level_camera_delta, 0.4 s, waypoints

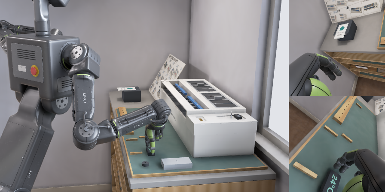R 31 600 1398, -1 100 -1, -14 1 99, 66, tips 15 6 124, 24 87 125, 6 87 125, -10 40 66, -22 39 60. L -389 390 1975, 0 100 1, -60 1 -80, 47, tips 15 -16 125, 24 -78 126, 6 -78 126, -10 -40 66, -21 -39 59. Base. Camera 639, 0 26 97, 100 -1 0

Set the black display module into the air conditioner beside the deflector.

R500506500500500500488t500505500i500495500m500491500r500500500l500500499 L500500500500500500499t500500500i500499500m500499500r501501499l500500500 B500500500
